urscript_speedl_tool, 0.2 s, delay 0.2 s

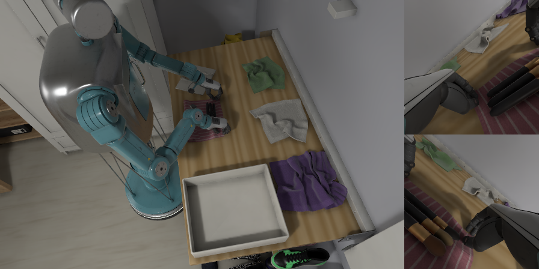R -28 1120 734, 3 100 8, 100 -4 9, 12, tips 15 34 124, 21 61 125, 4 61 125. L -50 1121 946, 5 100 -8, -99 4 -11, 0, tips 15 -43 122, 20 -55 124, 4 -55 124. Base. Camera 1915, -9 84 54, 99 11 0

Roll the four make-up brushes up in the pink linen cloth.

speedl(in_tool([0.000, 0.000, 0.000, 0.00, 0.00, 0.00]), a=5) # right
rq_move(255) # right
set_thumb([-0.011, -0.085, 0.029]) # right
set_index([0.004, 0.043, 0.017]) # right
set_middle([0.000, 0.023, 0.010]) # right
speedl(in_tool([0.000, 0.000, 0.000, 0.00, 0.00, 0.00]), a=5) # left
rq_move(220) # left
set_thumb([0.000, 0.016, 0.002]) # left
set_index([0.000, -0.005, 0.001]) # left
set_middle([0.000, -0.007, 0.002]) # left
set_base([0.000, 0.000, 0.00])
